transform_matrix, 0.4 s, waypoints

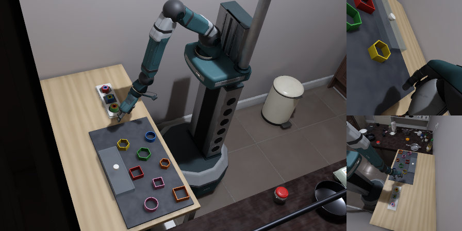R 553 99 884, 13 -19 -97, 88 47 2, 40, tips 15 9 125, 15 84 126, 6 43 74. Base. Camera 1026 1269 2287, -37 -57 -73, -89 43 12
matrix: -0.449 0.884 0.130 0.553 0.863 0.467 -0.194 0.099 -0.232 0.025 -0.972 0.884; gripper: 0.040; thumb: 0.015 0.009 0.125; index: 0.015 0.084 0.126; middle: 0.006 0.043 0.074
base: 0.000 0.000 0.000

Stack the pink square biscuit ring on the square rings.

matrix: -0.735 0.605 0.307 0.543 0.574 0.796 -0.194 0.253 -0.362 0.034 -0.932 0.883
